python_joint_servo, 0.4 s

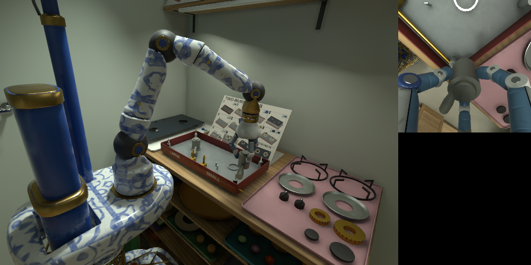R joints 2 18 -42 107 13 60 21, 391 -250 150, 0 -1 -100, 35 -94 1, 38, tips 0 -28 146, 24 13 145, -23 13 145. Torso joints 477. Base. Camera -228 -590 527, 67 64 -38, 70 -71 4
arm.servo_j([0.028, 0.308, -0.733, 1.865, 0.233, 1.047, 0.363])
arm.gripper.move(0.038)
arm.move_thumb(0.000, -0.028, 0.146)
arm.move_index(0.024, 0.013, 0.145)
arm.move_middle(-0.023, 0.013, 0.145)
torso.move(0.477)
base.move(0.000, 0.000, 0.000)

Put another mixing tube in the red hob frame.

arm.servo_j([-0.171, 0.314, -0.804, 1.881, 0.257, 1.052, 1.025])
arm.gripper.move(0.024)
arm.move_thumb(0.000, -0.015, 0.141)
arm.move_index(0.008, 0.003, 0.138)
arm.move_middle(-0.008, 0.005, 0.138)
